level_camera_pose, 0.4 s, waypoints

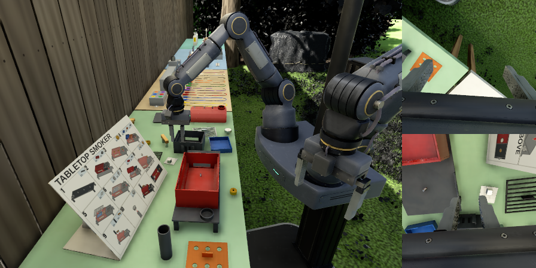R -101 519 907, 1 100 -1, -100 1 10, 30. L 257 377 410, 0 100 0, 54 0 -84, 110. Base. Camera 675, 0 48 88, 100 1 0
R475630477501600499400501510030 L564594352500600500554500416110 B500500500

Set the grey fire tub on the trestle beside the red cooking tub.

R470634512501600499401501512030
